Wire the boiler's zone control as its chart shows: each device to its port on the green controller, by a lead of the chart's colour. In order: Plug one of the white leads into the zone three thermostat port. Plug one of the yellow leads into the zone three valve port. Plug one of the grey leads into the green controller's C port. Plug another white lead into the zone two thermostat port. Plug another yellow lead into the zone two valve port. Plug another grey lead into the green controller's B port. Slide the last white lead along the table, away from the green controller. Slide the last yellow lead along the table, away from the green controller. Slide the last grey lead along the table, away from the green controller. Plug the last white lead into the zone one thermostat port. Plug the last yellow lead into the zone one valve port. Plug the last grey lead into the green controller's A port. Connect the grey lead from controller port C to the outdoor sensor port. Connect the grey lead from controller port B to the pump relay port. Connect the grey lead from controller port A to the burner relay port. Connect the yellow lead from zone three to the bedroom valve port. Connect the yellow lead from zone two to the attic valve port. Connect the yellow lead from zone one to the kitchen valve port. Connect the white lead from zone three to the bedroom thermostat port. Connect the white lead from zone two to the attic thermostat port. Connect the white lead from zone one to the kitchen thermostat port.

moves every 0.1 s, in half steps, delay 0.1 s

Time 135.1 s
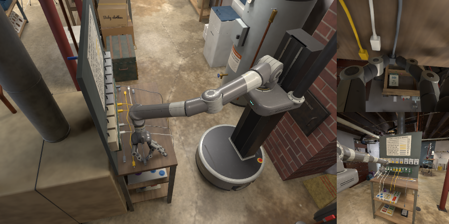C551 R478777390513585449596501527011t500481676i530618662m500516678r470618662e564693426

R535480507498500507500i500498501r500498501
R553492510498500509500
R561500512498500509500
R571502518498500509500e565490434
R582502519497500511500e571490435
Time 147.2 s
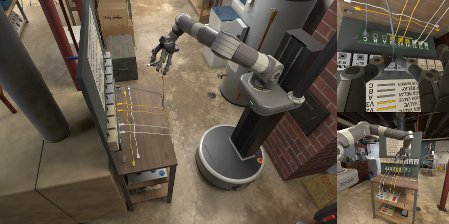C551 R487701509442571460550493414008t500483675i530594676m500515678r470594677e567629449

R459590493501514502500
R449578489502514499500
R439564488502514499500
R429548484500512500500e484552488
R424538481501510502500e485550492
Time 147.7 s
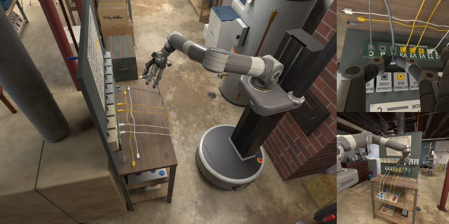C551 R473725507437571468539494408008t500483675i530594676m500515678r470594677e560646445

R420534481501510502500e486548495
R420532481501510502500e487548497
R426528481501510502500e488544501
R437522482500508500500e490538503
R457514487500506500500
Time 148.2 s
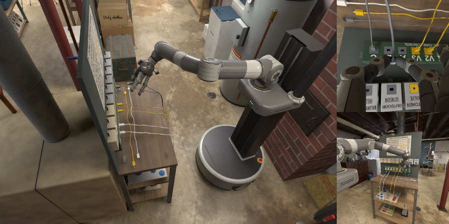C551 R452735503435571475530494405008t500483675i530594676m500515678r470594677e556659445

R473508493501504502500
R486502495t500518492m500470485
Rt500513495i500498501m500478490r500498501
Rt500509497m500484494
Ri500499501m500484493r500499500
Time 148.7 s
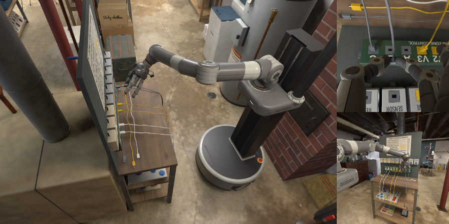C551 R445738501434571477527494404009t500483675i530594676m500515678r470594677e555663446

Ri500501500r500501499
R504496501
R513492501
R526488503
R538482504
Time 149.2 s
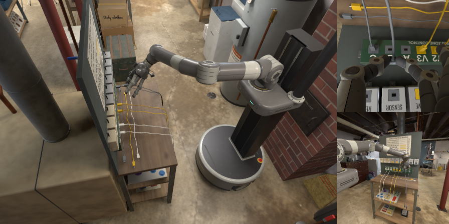C551 R447737501434571477527494404009t500482676i530594677m500515678r470594676e555662445

R554474506
R569468508t500511496i500501499m500482492r500501500e519462478
R580464511t500514494m500478490e523458477
R588462511t500516493m500475488e525452479
R588458511t500518492m500472486e526448482
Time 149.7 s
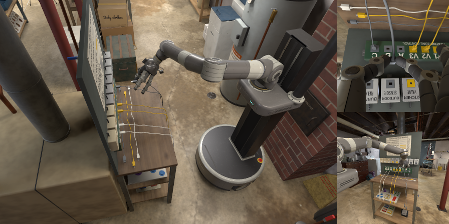C551 R463729504433571477527494404009t500482676i530594676m500515678r470595676e560653439

R584456512499498498500t500520491m500469484e526450489
R575456510499496498500t500521490m500467482e523452500
R564456507499492498500e520454505
R549452505499488498500e516458512
R536450503498486499500e513460517
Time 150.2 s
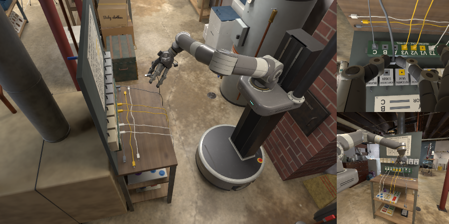C551 R485717506434571475530494405008t500483675i530595676m500515678r470595676e567639436

R526448503499484498500
R517446502500480500500
R514440498500478500500t500520491m500468483
R514434498498478499500t500518492i500499501m500471485r500499500
R514428498498476501500t500516493m500474487e514458537
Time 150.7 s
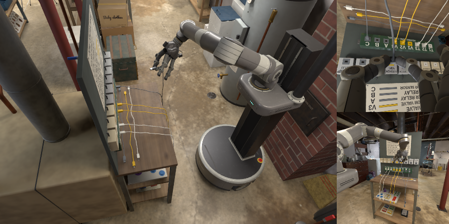C551 R492702506439570465545494411008t500483675i530595676m500515678r470595676e571628442

R515426500500476500500t500515494m500475488e516462535
R515428500500478500500t500517493m500472486e520460534
R516430500498480501500t500518492m500471485e520460534
R515434500498482501500t500516493m500474487
R513438501500486500500t500515494m500475488
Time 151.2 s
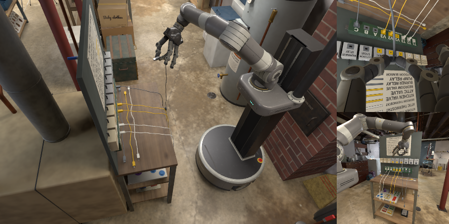C551 R497682505447570452563494422008t500483675i530594677m500515678r470594676e576616451

R512442499500488500500t500512495i500499500m500479490r500499501
R512446499500490500500t500509497m500484493
R513446501498490501500
R513444503498492499500i500501500r500501500
R516440504500492500500t500510496e522478521
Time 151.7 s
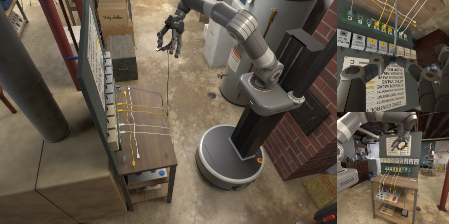C551 R501666505453570446571494430009t500482676i530593677m500515678r470593677e583608458

R515438502500492500500e522478519
R515436500500492500500i500501500m500483493e525476524
R515438502500490500500m500484493e526476528
R515440502500490500500e524478529
R513444501498492501500e522480527
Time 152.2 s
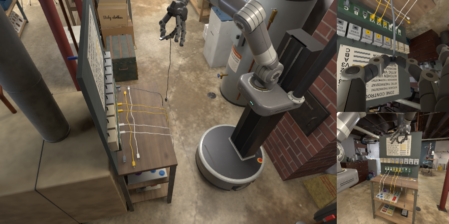C551 R505649506458570443576494436009t500482676i530595677m500515678r470594677e590601464

R511448501498494501500
R511454501500494500500
R511458501500494500500
R508462500498494501500
R508468500
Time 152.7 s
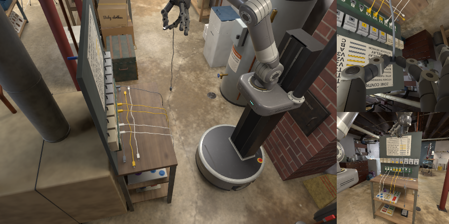C551 R508635506461570440580494441009t500482676i530595677m500515678r470594677e596596470

R507472502500496500500
R506480500
R502484501500498500500
R500500500
R496520501500504500500
